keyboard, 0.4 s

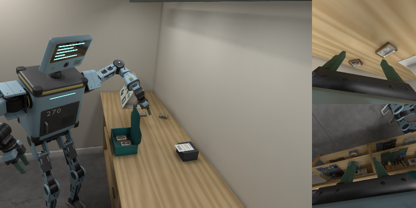R -557 744 781, 33 94 9, -27 1 96, 50. L -4 802 1628, 34 89 30, -60 -4 80, 104. Base. Camera 1754, 4 41 91, 99 -10 0

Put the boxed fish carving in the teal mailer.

L> d73 f18 w40 i4 q14 l4
